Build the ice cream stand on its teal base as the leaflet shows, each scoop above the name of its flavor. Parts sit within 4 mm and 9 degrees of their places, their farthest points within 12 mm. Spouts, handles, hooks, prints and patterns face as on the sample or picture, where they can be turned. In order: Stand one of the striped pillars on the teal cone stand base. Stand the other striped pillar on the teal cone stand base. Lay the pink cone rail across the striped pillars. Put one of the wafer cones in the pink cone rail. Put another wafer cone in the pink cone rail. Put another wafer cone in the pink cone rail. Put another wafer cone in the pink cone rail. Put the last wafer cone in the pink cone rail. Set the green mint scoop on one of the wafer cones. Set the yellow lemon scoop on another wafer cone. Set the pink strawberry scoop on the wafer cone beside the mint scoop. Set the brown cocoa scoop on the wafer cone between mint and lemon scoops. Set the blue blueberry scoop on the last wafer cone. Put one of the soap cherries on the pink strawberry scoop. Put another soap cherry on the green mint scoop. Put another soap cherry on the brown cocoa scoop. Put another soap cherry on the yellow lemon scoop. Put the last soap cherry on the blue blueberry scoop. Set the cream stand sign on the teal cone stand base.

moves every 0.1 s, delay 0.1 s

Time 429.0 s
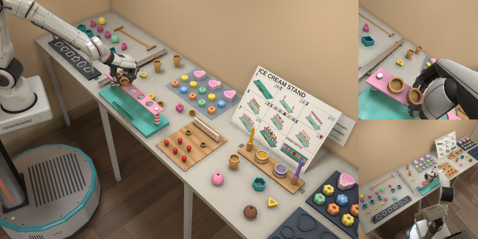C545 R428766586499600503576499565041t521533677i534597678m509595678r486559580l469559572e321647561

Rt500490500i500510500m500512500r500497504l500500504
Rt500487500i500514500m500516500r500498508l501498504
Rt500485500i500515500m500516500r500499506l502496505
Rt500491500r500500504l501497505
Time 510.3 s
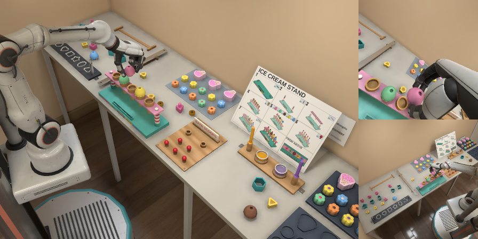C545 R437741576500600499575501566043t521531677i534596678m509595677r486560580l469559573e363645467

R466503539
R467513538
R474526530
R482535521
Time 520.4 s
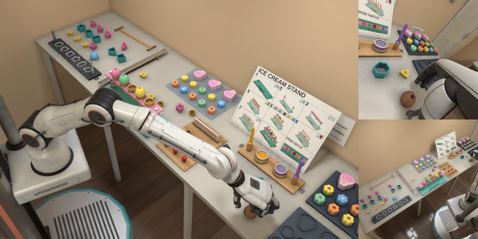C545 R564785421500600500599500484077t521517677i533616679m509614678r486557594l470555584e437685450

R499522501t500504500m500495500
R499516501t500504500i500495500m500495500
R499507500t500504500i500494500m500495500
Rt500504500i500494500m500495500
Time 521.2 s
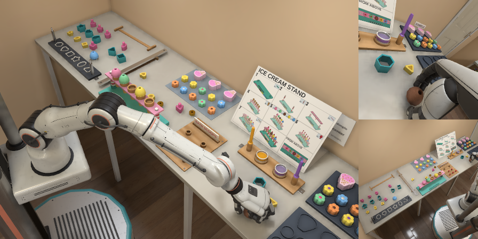C545 R564794422500600500599500484052t522527676i533601678m509601678r486557594l470555584e439689450

Rt499503500i500496500m500495500
Rt499504500i500495500m500495500
Rt500499500i500501500m500495500
Ri500501500m500495500
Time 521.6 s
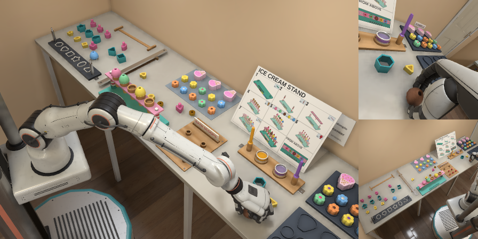C545 R564794422500600500599500484045t521530677i534597678m509595678r486557594l470555584e439689450

Rt501505499i500497499m500499499r500500499
Rt500512499i500494499m500499499r500500496l500501497
Rt500516498i499493499m500497498l501501496
Rt501513498m500495498r500500496
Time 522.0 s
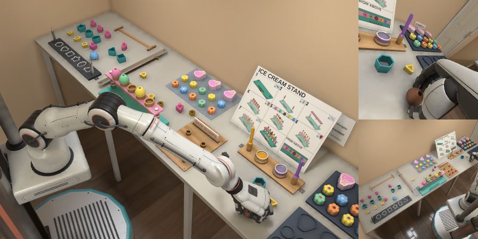C545 R564794422500600500599500484043t521532677i534597678m509595678r486557591l470556582e439689450

Rt501513498i499492498m500493498r500500496l501501496
Rr500500496
Rr500501496l500501497
R498491501r500501496l500501497
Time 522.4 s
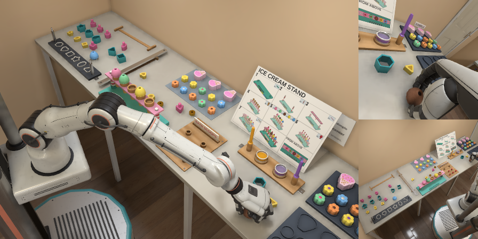C545 R564794422500600500599500484042t521531677i534596678m509594678r486557586l470557578e439689450

R497481502
R494467506500499500500r499501496l500501497
R489458513500497500500
R481458522500496500500r499501497l500501497
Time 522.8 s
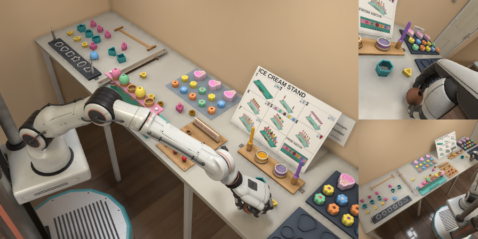C545 R562785423501600500599499485042t521531677i534596678m509594678r486558582l469559574e437685451

R475464530500495500500
R470472536500494501500t502514497r500502499
R468478540500493501500
R466484541500493501500
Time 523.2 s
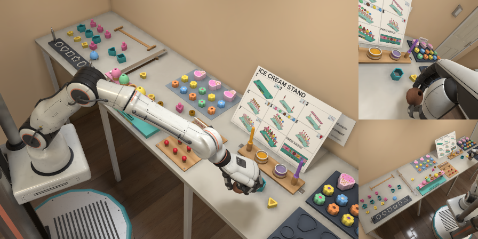C545 R551771437501600500600499493042t521531677i534596678m509594678r486560580l469559572e426669457

R466487542501493501500
R466489542501493501500
R465489543501493502500
R465489542501493502500
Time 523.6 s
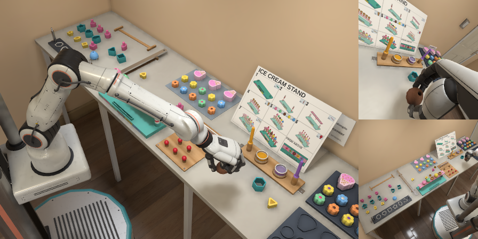C545 R536765455502600500600498504042t521531677i534596678m509594678r486560580l469559572e412658464

R466489542501493501500
R466489542501493501500
R465489542501493501500
R466489542501493501500
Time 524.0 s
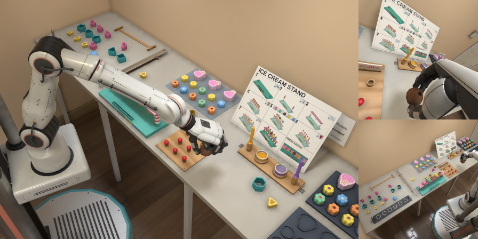C545 R521761473502600500599498514042t521531677i534596678m509594678r486560580l469559572e398651470

R466489542501492502500
R466489542501492502500
R466489542501493501500
R466489542501493501500
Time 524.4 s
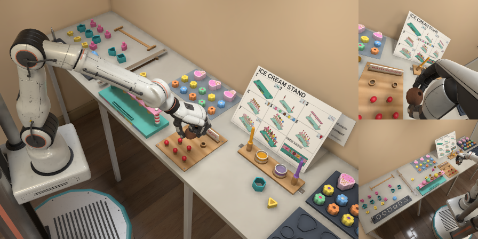C545 R507756491501600500597499525042t521531677i534596678m509594678r486560580l469559572e384647473

R465489542501493501500
R466489542501493501500
R466489542501493501500
R467489542501493502500
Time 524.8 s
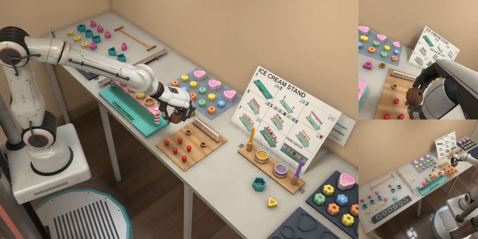C545 R491752509502600500594498534042t521531677i534596678m509594678r486560580l469559572e371645474

R466489542501493502500
R466489543501493501500
R465489543501493501500
R466489542501493501500
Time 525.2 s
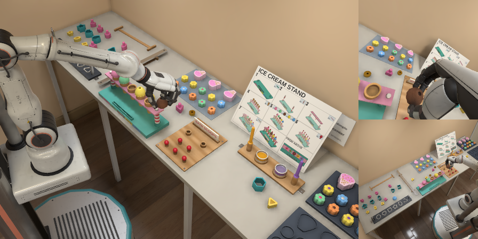C545 R477747528501600500590499544042t521531677i534596678m509594678r486560580l469559572e361645471

R466489542501492501500
R466489542501492501500
R466489542501493501500
R466491542501493501500
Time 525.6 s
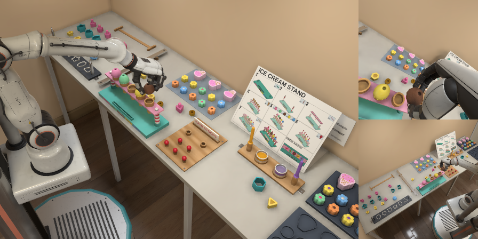C545 R462743546502600500585499553042t521531677i534596678m509594678r486560580l469559572e357645466

R466494542501493502500
R466501542501493502500
R467510541501493501500
R473523534501494501500
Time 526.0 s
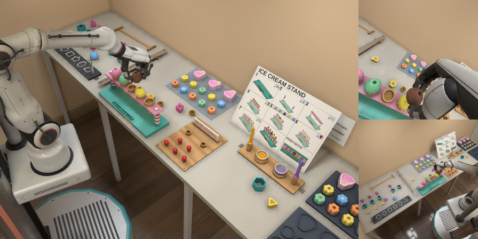C545 R447742564501600499579500562042t521531677i534596678m509594678r486560580l469559572e359645465

R481533525502496501500
R488534514502497501500
R495526506
R499514501
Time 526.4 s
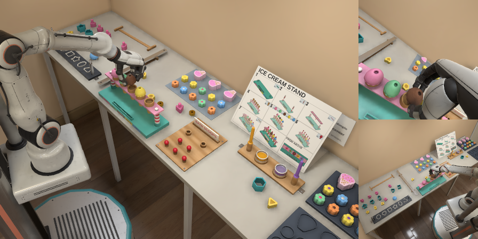C545 R439755573501600500575500566042t521531677i534596678m509594678r486560580l469559572e365645470

hold
hold
hold
hold
hold
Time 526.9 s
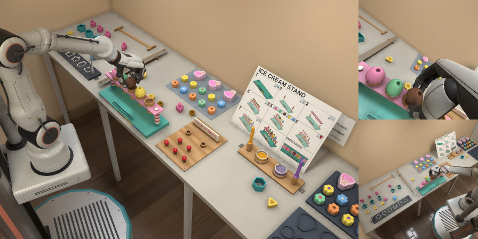C545 R439757573500600501575499566042t521531677i534596678m509594678r486560580l469559572e366645472

hold
R501500498
hold
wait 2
R501503500500500501500
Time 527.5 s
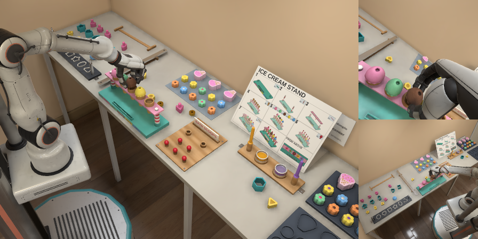C545 R440758573500600501575499566042t521531677i534596678m509594678r486560580l469559572e366645472

R502506500
R501507500500500501500
R500507499
R500507499
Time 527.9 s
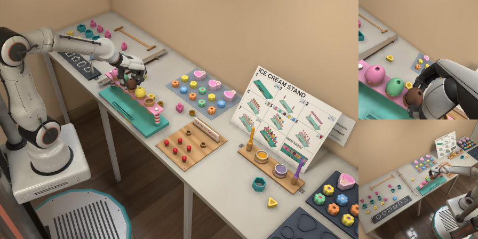C545 R440760573499600501575501566042t521531677i534596678m509594678r486560580l469559572e367645474

R500505499
R500502499
hold
hold
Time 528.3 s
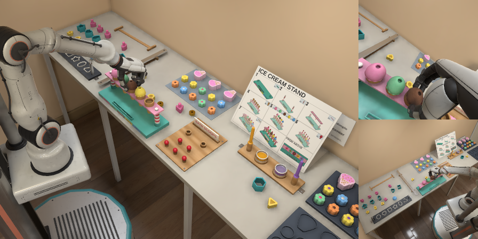C545 R440763573499600501575500566042t521531677i534596678m509594678r486560580l469559572e368645475

Rt500510498i499494499m500496499
Rt500503500i500498500m500499500
Rt500499500i500501500m500501500
Rt500499500i500501500m500501500
Rt500499500i500502500m500502500
Rt500498500i500502500m500502500
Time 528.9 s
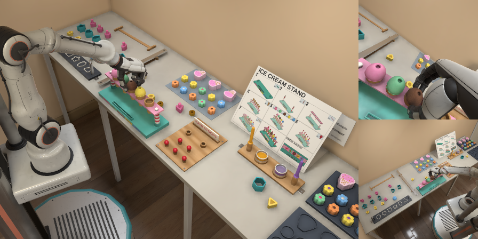C545 R440763573499600501575500566046t521529677i534598678m509595678r486560580l469559572e368645475

Rt500495500i500507500m500507500r500499502l500499502
Rt500490500i500512500m500514500r500496504
Rt500487500i500515500m500518500r500498508l501497507
Rt500488500i500514500m500516500r500499506l501498504
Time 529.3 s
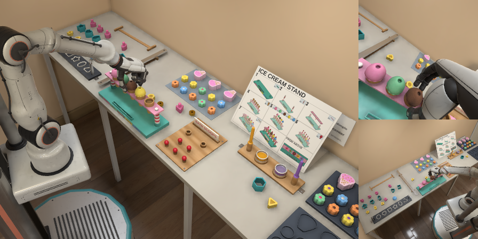C545 R440762573499600501575500566064t521522677i534608678m509607678r486557583l469558574e368645475

Rt500494500r500500504l501498507
Rr500500503l501499506
Rr500500503
Rr500500503
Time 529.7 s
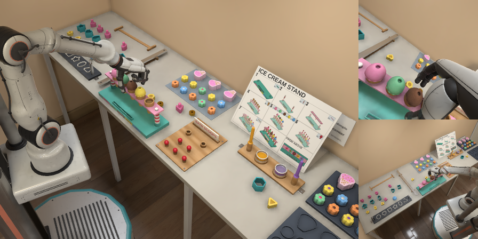C545 R440762573499600501575500566084t521513677i534619678m509619678r486557590l470555583e368645475

R500498499r500500503l500500501
R500491499r500500503
R500482499
R499474501
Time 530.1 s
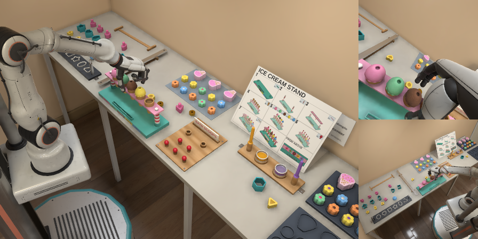C545 R440760573499600501575500566084t521513677i534619678m509619678r486557593l469555584e367645474

R496468504500499500500
R490466514500496500500
R483468526500494500500
R477479536500492500500
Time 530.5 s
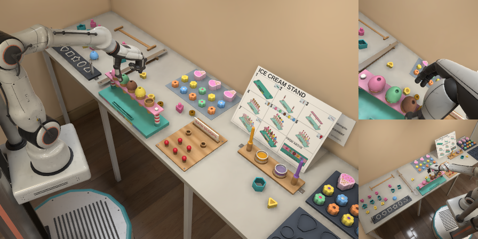C545 R437746578499600501573500569084t521513677i534619678m509619678r486557594l469555584e364645470

R473492542500491500500
R472502544500490501500
R472507544500490501500
R472510543501490501500
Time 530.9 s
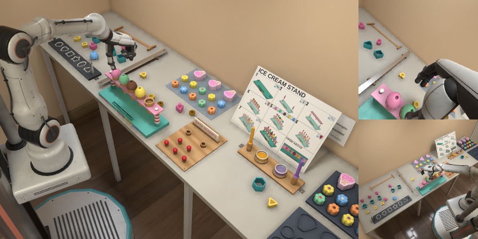C545 R425743596500600499562501578084t521513677i534619678m509619678r486557594l469555584e368645477

R472511543502490500500
R472511543502490500500
R473511542501490501500
R473511543501490501500
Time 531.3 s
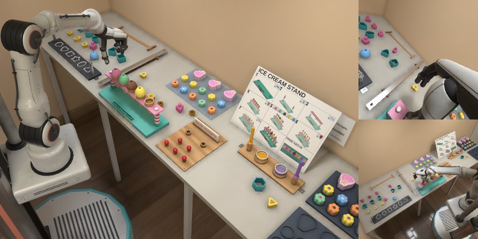C545 R413748616500600499550501587084t521513677i534619678m509619678r486557594l469555584e372647490

R473512543502490500500
R473511543502490500500
R473511542502490501500
R473511542502490501500
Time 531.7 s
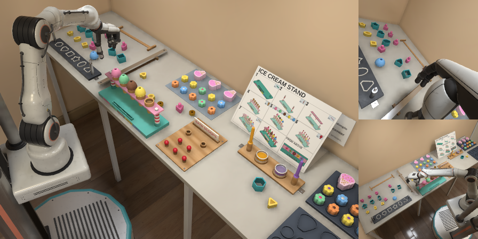C545 R400753635500600499536501593084t521513677i534619678m509619678r486557594l469555584e373652506

R473511543502490500500
R472511544502490500500
R472511543502491501500
R473512543502491501500
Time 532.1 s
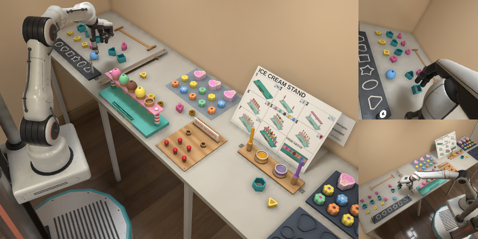C545 R386759657500600499519501598084t521513677i534619678m509619678r486557594l469555584e373663526

R474513542502490500500
R474518541502490500500
R475522540502491500500
R479528534502493501500
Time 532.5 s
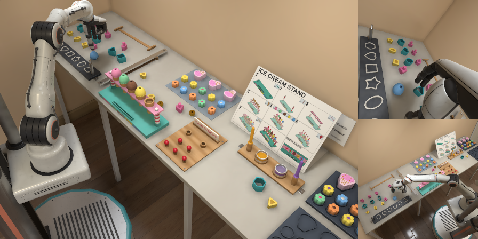C545 R376765673501600499506501600084t521513677i534619678m509619678r486557594l469555584e372673538

R484532527502494501500
R490529516
R496522507502499500500
R500510501
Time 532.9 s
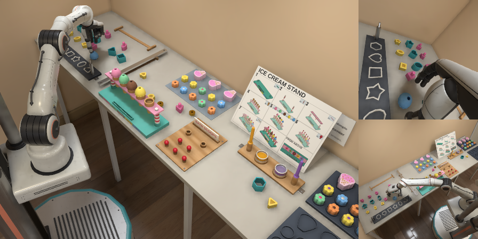C545 R369777683500600499499501600084t521513677i534619678m509619678r486557594l469555584e370689549

R501503499
hold
hold
R500505499t500505500i500496500m500495500
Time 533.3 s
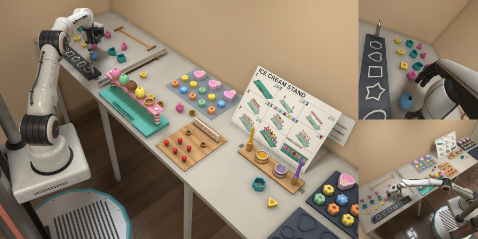C545 R369779684500600500499500600084t521513677i534619678m509619678r486557594l469555584e370690550

R500513499
R500520500501499501500i500495500m500495500
R500523500t500504500i500495500m500494500
R501522499t500504500i500495500m500494500
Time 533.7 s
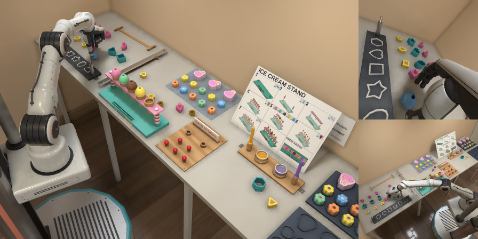C545 R369786684500600500498500600075t521518677i534614678m509614678r486557594l469555584e370692551

R500518499t500504500i500494500m500494500
R499513498t500504500i500494500m500494500
R499509498t500504500i500494500m500494500
R500504499t500504500i500494500m500494500
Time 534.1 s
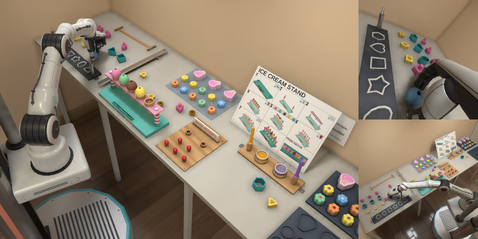C545 R369794684499600501498499600061t521523677i534607678m509605678r486557594l469555584e371695553

Rt500504500i500494500m500494500
Rt500505500i500494500m500494500
Rt500505500i500494500m500494500
Rt500505500i500493500m500494500
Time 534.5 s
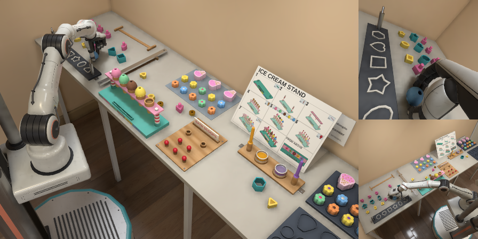C545 R369795684499600501498499600047t521529677i534598679m509597678r486557594l469555584e371695553

Rt500501500i500498500m500494500
Rt500504499i499497499m500498499
Rt501509498i499496498m500498498r500500498l501500498
Rt501515497i499494498m500496497r500500496l501501496
Rt501515498i499493499m499495498r500500496
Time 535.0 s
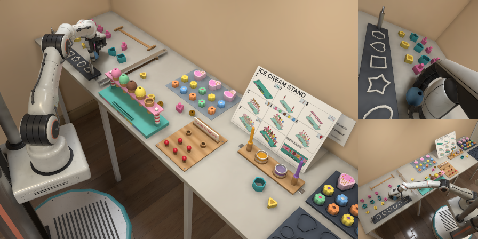C545 R369795684499600501498499600044t521530677i534597678m509594678r486557593l470555583e371695553

Ri499492499r500500496l501501496
Rt501513498r500500496l501501497
Rr500500496l501501497
Rr500501496l500501497
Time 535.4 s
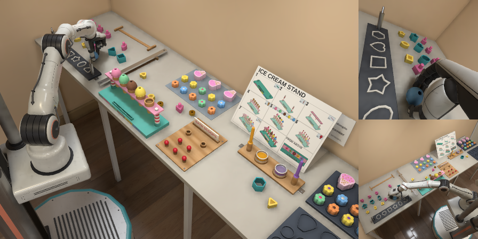C545 R370795684499600501498499600043t521531677i534597679m508594677r486557587l470557578e371695553

R499497499
R499489499r499501496l500501497
R500477498
R502461496500501500500r499501497l500501497
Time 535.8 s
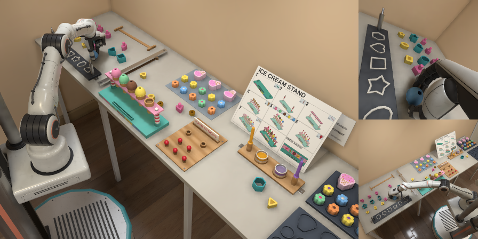C545 R369792684499600501498499600043t521531677i534597679m508594677r486558583l470558574e371695553

R504451493
R506446489500502500500r500502498l500501499
R510447483499503500500
R515452476499504500500
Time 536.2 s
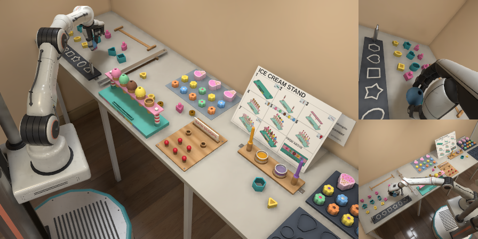C545 R372771681499600501500499600043t521531677i534597679m508594677r486559580l469559572e371685547

R519457470499505500500r500502499
R524466464499506500500
R527475459499507500500
R530484454499508500500
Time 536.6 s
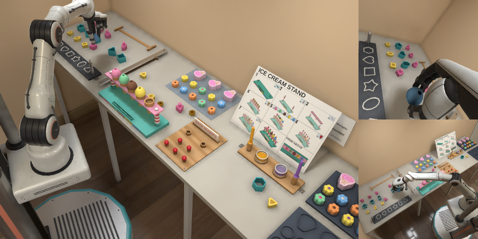C545 R381755667499600502509498600043t521531677i534597679m508594677r486561579l469560572e372670534

R531489453499508500500
R531493452499508500500
R531494452498508500500
R532494452498509500500
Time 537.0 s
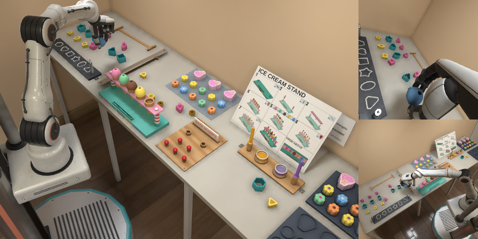C545 R394750647499600503521498598043t521531677i534597679m508594677r486561579l469560572e374657517

R532493453498509499500
R531494453498508500500
R531494452499508500500
R531494453499508500500
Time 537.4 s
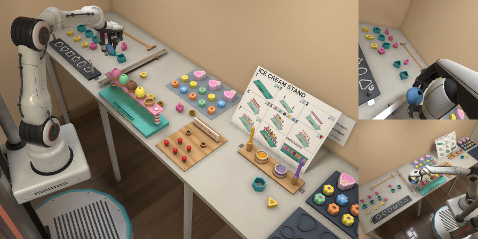C545 R408748628499600503534498594043t521531677i534597679m508594677r486561579l469560572e374650501

R531493452498509500500
R532494452498509499500
R531494453499508499500
R531494453499508500500
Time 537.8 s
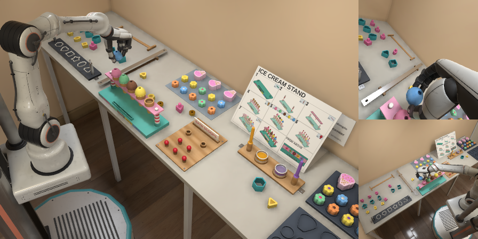C545 R422745607499600503546498589043t521531677i534597679m508594677r486561579l469560572e372646487

R531494453498508500500
R532494453498509500500
R532493452498509500500
R532493452499508500500
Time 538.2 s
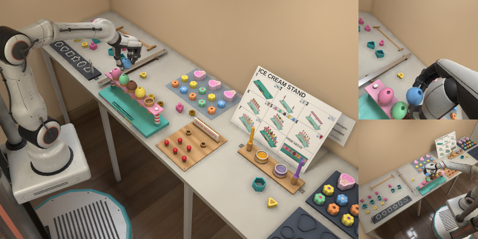C545 R436742587499600503557498582043t521531677i534597679m508594677r486561579l469560572e368645476

R531494452499508499500
R532497452498509499500
R532500452498509500500i498491497m501496499
R531507453499509500500
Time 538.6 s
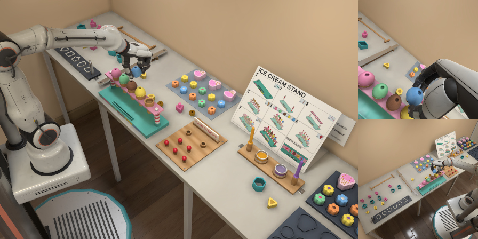C545 R449741567499600503567498574043t521531677i534597679m508594677r486561579l469560572e362645469

R529516456499508500500
R524529464498506499500
R518538474498505499500
R510535485
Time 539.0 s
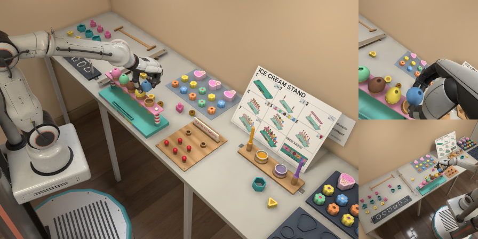C545 R461750551499600503574499567043t521531677i534597678m509594678r486561579l469560572e361645469

R504525493
R500513497
hold
R500499499
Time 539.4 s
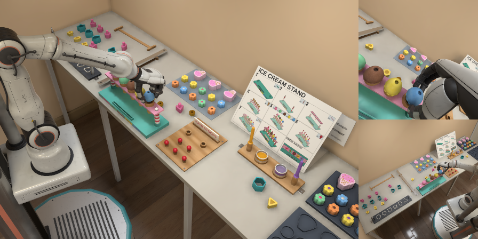C545 R462759548499600502575499566043t521531677i534597678m509594678r486561579l469560572e365645472

hold
hold
R500501500499500501500
R500503501497500501500
